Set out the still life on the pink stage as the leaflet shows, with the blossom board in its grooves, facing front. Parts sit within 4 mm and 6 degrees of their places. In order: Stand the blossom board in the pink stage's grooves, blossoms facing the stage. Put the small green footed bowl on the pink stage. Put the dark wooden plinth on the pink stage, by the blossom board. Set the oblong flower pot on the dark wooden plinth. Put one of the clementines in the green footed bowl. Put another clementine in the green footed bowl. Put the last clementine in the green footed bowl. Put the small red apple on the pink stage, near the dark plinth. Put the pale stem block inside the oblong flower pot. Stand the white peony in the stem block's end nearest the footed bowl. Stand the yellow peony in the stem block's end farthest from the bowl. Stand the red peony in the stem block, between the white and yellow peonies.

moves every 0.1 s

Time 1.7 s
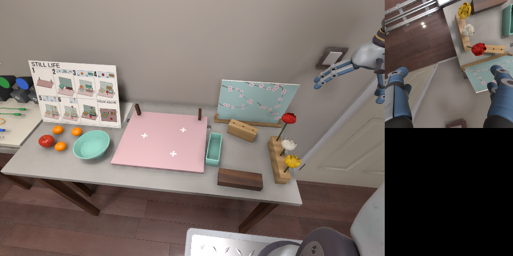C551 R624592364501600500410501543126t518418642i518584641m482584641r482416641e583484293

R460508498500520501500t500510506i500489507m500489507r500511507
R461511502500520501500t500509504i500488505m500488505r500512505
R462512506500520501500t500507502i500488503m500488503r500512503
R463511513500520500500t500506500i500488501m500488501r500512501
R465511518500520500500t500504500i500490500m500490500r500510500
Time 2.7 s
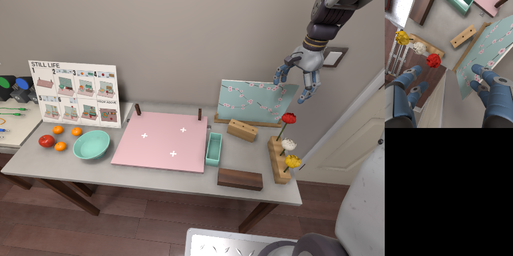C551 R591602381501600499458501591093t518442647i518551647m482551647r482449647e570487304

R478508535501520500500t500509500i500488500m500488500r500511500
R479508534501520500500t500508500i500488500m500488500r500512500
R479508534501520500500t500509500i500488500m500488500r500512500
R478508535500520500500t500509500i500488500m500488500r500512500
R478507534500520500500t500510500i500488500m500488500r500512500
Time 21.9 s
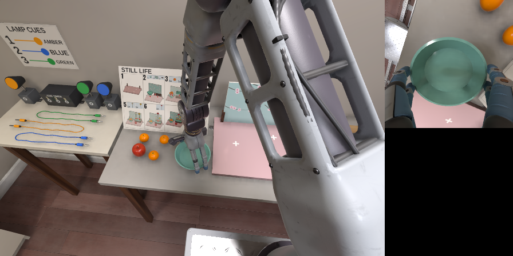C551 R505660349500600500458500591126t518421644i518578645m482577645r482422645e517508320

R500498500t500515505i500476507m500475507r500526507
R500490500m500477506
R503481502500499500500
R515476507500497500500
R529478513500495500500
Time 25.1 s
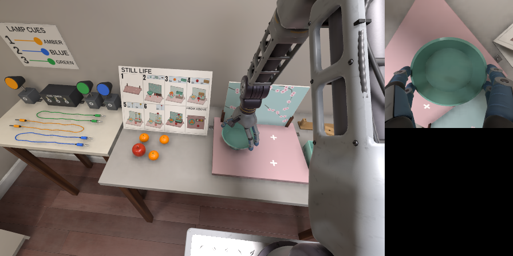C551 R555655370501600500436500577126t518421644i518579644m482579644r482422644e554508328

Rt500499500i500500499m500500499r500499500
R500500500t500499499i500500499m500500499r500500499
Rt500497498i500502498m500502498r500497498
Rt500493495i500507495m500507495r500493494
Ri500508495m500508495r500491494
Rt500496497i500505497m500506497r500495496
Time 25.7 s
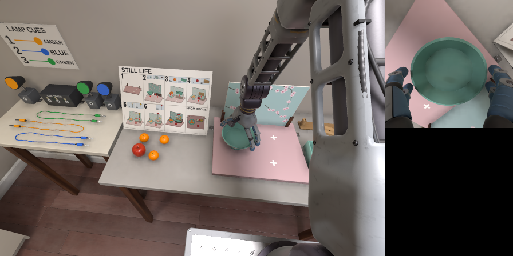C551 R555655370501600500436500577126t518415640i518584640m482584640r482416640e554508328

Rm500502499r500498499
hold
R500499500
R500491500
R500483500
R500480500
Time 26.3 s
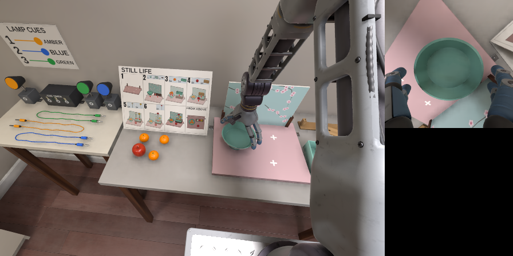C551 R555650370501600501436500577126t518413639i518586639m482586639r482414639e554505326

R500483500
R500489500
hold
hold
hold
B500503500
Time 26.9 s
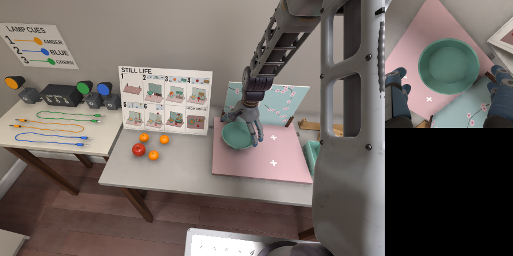C551 R555647370501600500436500577126t518413639i518586639m482586639r482414639e554502323

B500511500
B500519500
B500519500
hold
hold
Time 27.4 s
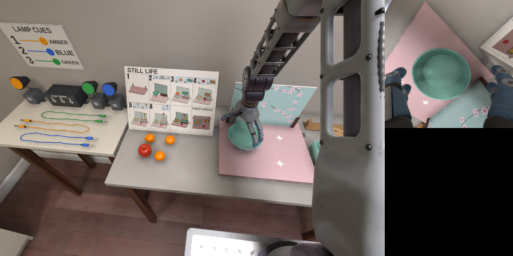C551 R555647370501600500436500577126t518413639i518586639m482586639r482414639e554502323

hold
R510500495500502500500t500503502i500498501m500498501r500502501 B500501500
R522499489500505500500t500507505i500494504m500495504r500505504
R537499481500507500500t500510506i500491506m500491506r500508506
R546499477500509500500t500511506i500489507m500489507r500511507
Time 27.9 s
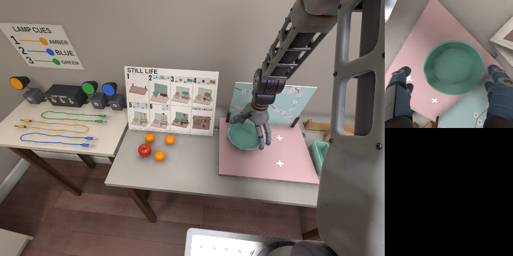C551 R565647364500600500442500581126t518421644i518580643m482580643r482419643e558501321

R553499474500511500500t500510504i500488505m500488505r500512505
R554498473500511500500t500507502i500488503m500488502r500512503
R555498473500511500500t500505501i500489501m500488501r500512501
R554499472500511500500t500503500i500490500m500489500r500511500
R554499472500511499500t500504499i500490499m500490499r500510499
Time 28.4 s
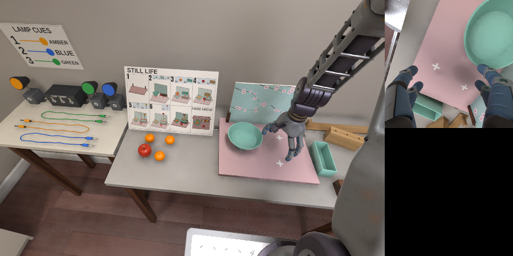C551 R592646351500600501458499591114t518432647i518562647m482561647r482438647e576498315

R554499473499511499500t500506499i500490499m500490499r500510499
R554498473499511500500t500509500i500489500m500490500r500510500
R554499473500511500500t500510500i500489500m500490500r500511500
R555498472500511499500t500510500i500494500m500494500r500506500
R555499473500511499500t500509500i500495500m500495500r500505500
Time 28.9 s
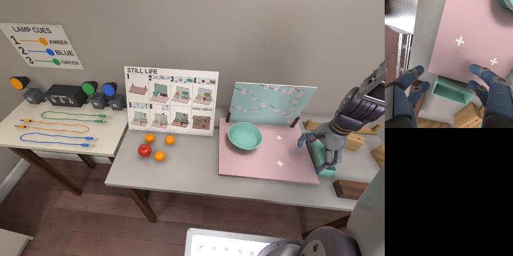C551 R619645337500600500477500597087t518446647i518548647m482548646r482452646e594497305

R554499473500511500500t500509500
R554499473500511500500t500499500i500495500m500495500r500505500
R554499472499511500500t500503501i500488500m500488500r500513500
R554499473499511499500t500501500i500499500m500501500r500501500
R553503473499511499500t500505500i500503500m500503500r500497500
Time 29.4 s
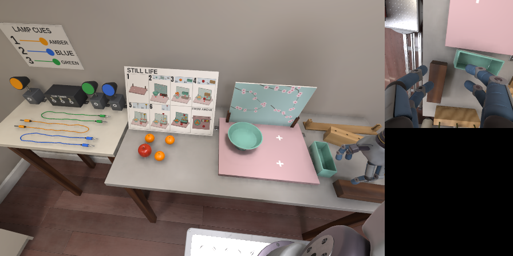C551 R646645323500600500496500600074t518451647i518541647m482542647r482459647e610499295

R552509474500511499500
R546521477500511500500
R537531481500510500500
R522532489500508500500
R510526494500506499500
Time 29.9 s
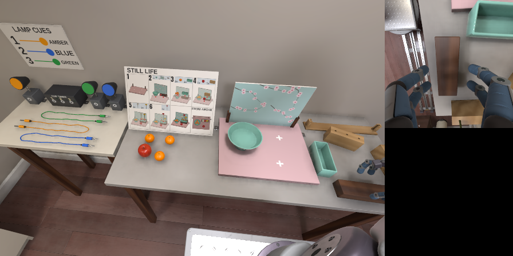C551 R664655314499600500511500599076t518454647i518546647m482545647r482454647e625510290

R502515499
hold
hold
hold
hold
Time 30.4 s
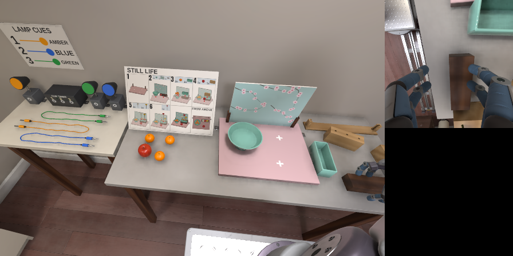C551 R665659314500600500514500599076t518454647i518546647m482546647r482454647e627513291

hold
R506500502
R513500505
R521501509500499500500
R523501510
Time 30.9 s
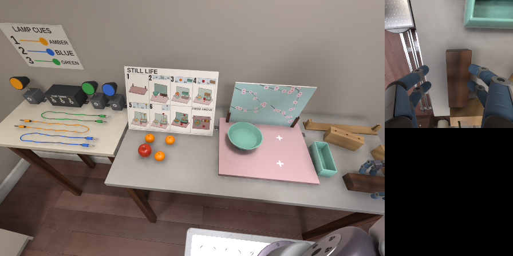C551 R669659316500600500514500599076t518454647i518546647m482546647r482454647e628515291

R521501509
R515500506500499500500
R508501503
hold
hold
hold
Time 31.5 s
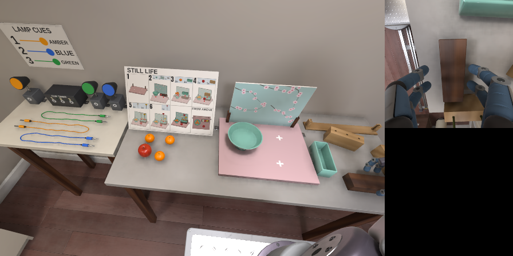C551 R676659318500600500512500599076t518454647i518546647m482546647r482454647e631519291

R504499503
R507499505
R509500505
R507501504
R505501502
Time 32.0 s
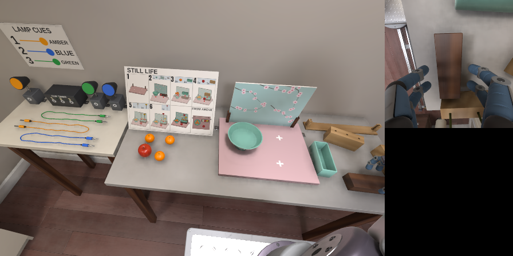C551 R679659320500600500512500599076t518454647i518546647m482546647r482454647e631520292

R502500501
hold
hold
hold
R500508500
R500516500
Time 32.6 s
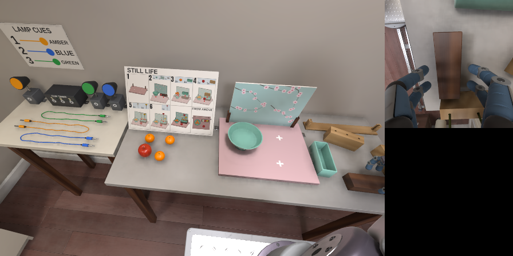C551 R679661320500600500512500599076t518454647i518546647m482546647r482454647e632521292

R500521500
R500519500
R499516500
R500512500
R500507500
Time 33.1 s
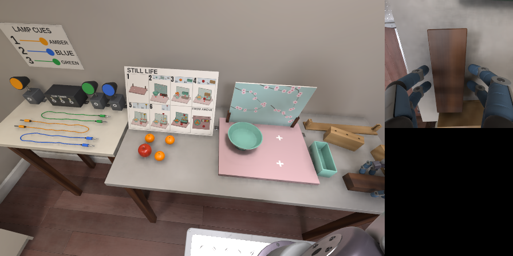C551 R679669320500600500512500599076t518454647i518546647m482546647r482454647e635527294

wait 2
Rt500501500i500498500m500498500r500502500
Rt500505500i500495500m500495500r500505500
hold
Rt500505500i500495500m500495500r500505500
Rt500505500i500495500m500495500r500505500
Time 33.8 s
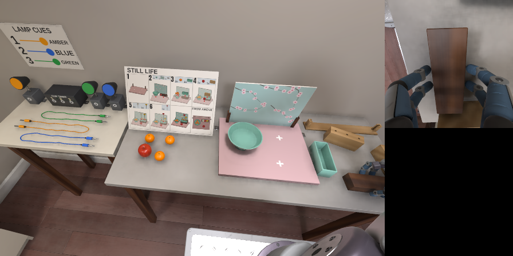C551 R679670320500600500512500599067t518458647i518541647m482541647r482459647e635528294

Rt500505500i500495500m500495500r500505500
Rt500505500i500495500m500495500r500505500
Rt500505500i500495500m500495500r500505500
Rt500505500i500495500m500495500r500505500
Rt500501500i500499500m500499500r500501500
Rt500508498i500488498m500488498r500512498
Rt500517496i500476494m500476494r500523494
R500498500t500523493i500468490m500468490r500532490
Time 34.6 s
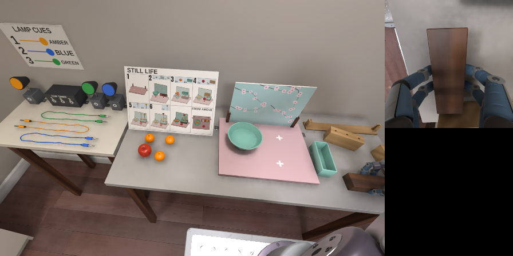C551 R679670320500600500512500599054t518465647i518535647m482535647r482465647e635528294

R500489500t500522494
R499476501r500530491
R493461506
R485453512
R474456521
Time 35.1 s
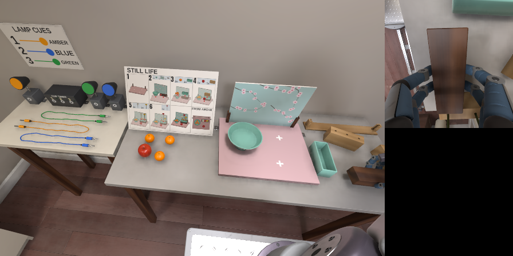C551 R677656323500600500512500599052t518466646i518534646m482534646r482466646e629518293

R465467528
R457481534
R454490536500499500500
R453496537
R452498537
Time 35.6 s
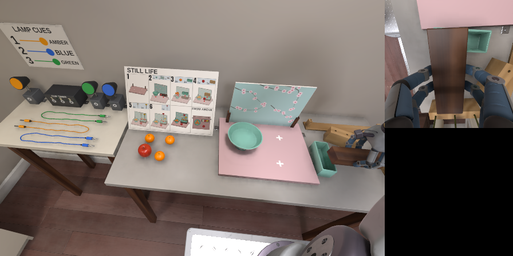C551 R656647339501600500512500599052t518466646i518534646m482534646r482466646e614508301

R453499537
R452499537500499501500
R453498537
R453498538
R453499538
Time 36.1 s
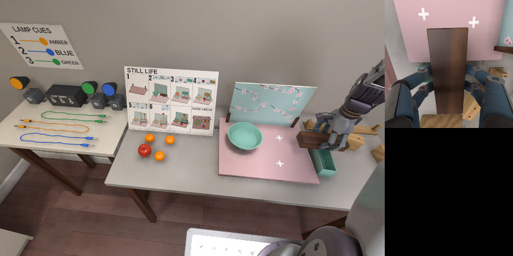C551 R632646358500600500511500599052t518466646i518534646m482534646r482466646e600507313

R452502537
R453507536
R456514534500499500500
R465524527
R476530518
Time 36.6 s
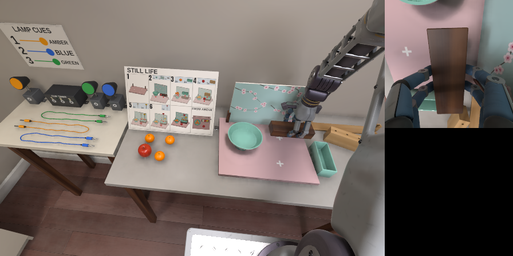C551 R610652375501600499510501599052t518466646i518534646m482534646r482466646e588513324

R488529510
R495521505
R499511501
hold
hold
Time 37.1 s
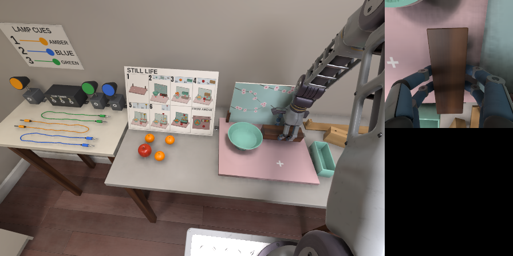C551 R607661378500600500510500600052t518466646i518534646m482534646r482466646e587520329

hold
R500503500501500500500
R500508499
R501510499
R501507499
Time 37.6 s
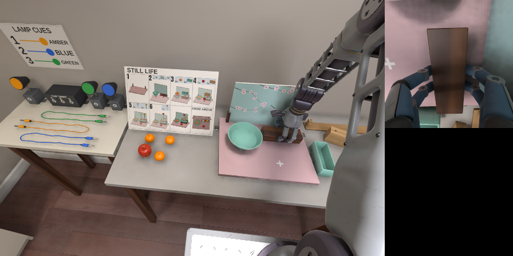C551 R607664377500600500510500599052t518466646i518534646m482534646r482466646e587522330

hold
hold
R500500500
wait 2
Rt500511498i500484497m500484497r500516497
Rt500499500i500499500m500499500r500501500
Ri500501500m500501500r500499500
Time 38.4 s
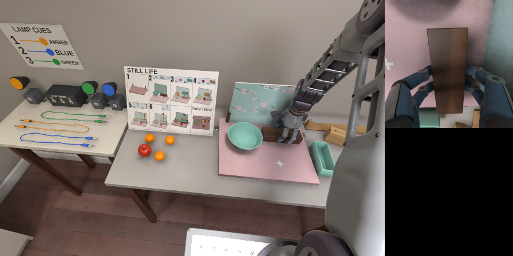C551 R607665377500600501510499599054t518465647i518535647m482535647r482465646e588523331

hold
Rt500500499i500501500m500501500r500499500
Rt500499500
Rt500495500i500504500m500504500r500496500
Rt500492500i500508500m500508500r500493500
Rt500492500i500508500m500508500r500492500
hold
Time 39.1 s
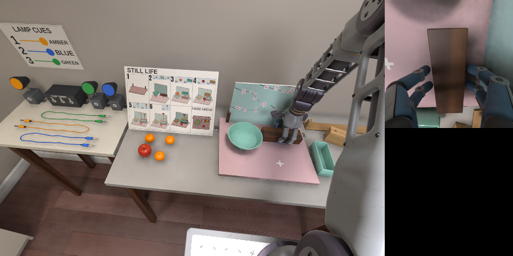C551 R607665377500600501510499600071t518456646i518544647m482544647r482457647e588523331

hold
hold
R500495500
R500484500
R501476499500497500500
R504475497500492500500
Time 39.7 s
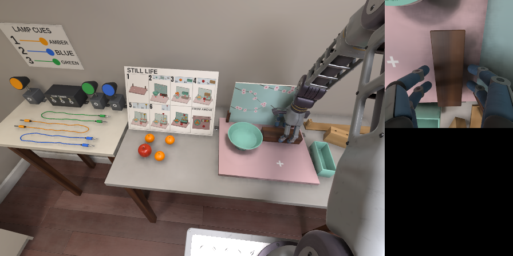C551 R607660377500600501509499600074t518455646i518545647m482545647r482455646e587519328

R508481493500486500500
R513487489500483500500
R516493487500481500500
R517497486500480500500
R517499486500480500500
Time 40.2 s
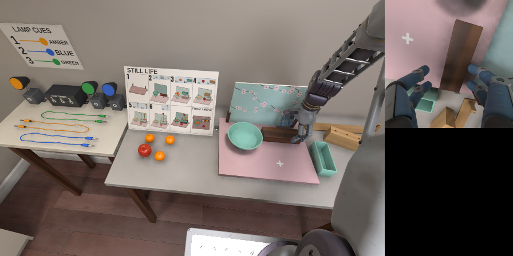C551 R613654372500600501480499598074t518455646i518545647m482545647r482455646e590513323

R517500486500480500500
R517500486500480500500
R517500486500480500500
R518501486499480500500
R517502485499480500500
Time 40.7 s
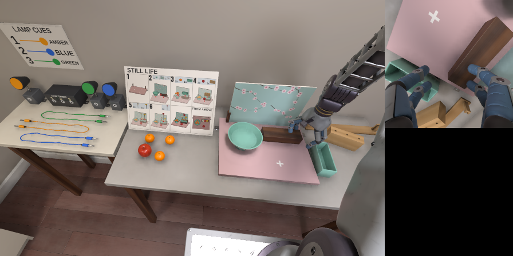C551 R622654365500600501447499585074t518455646i518545647m482545647r482455646e596512320

R517502485500480500500
R517501485500480499500
R517501486500480499500
R517502486500480500500
R517502486500480500500
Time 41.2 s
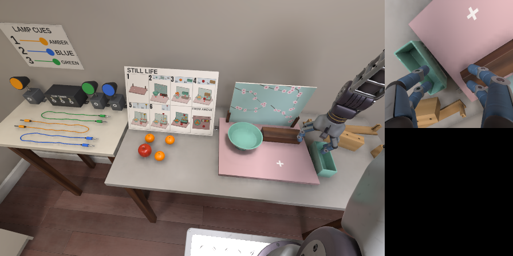C551 R631654358500600501421499562074t518455646i518545647m482545647r482455646e602512316

R517502486500480500500
R517501486500480500500
R518501486500480500500
R516502486500481499500
R515502487500482499500
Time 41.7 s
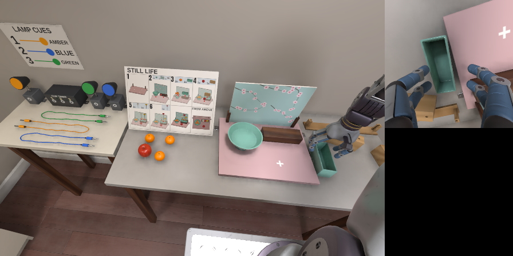C551 R639655350500600501405499531074t518455646i518545647m482545647r482455646e608512312

R511501490499486500500
R507500495499493500500
hold
hold
hold
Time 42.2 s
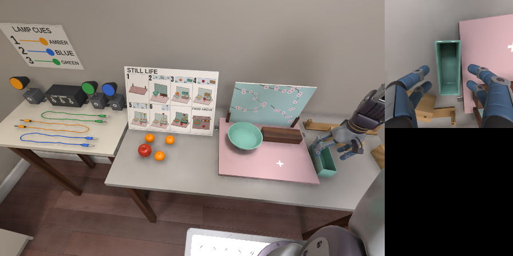C551 R642656348500600500402500519074t518455646i518545647m482545647r482455646e610513310

R500508501
R500516501
R500521501
R500519500500500499500
R500516500
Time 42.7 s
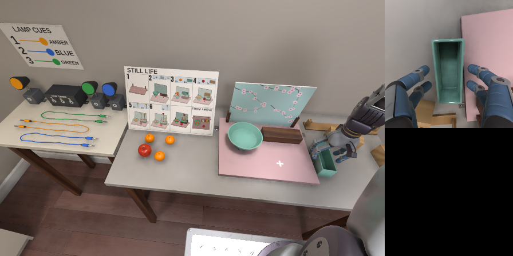C551 R642663348501600500402501519074t518455646i518545647m482545647r482455646e612518313

R500513500
hold
hold
R500500500
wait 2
Rt500504500i500496500m500497500r500504500
Rt500506500i500495500m500495500r500505500
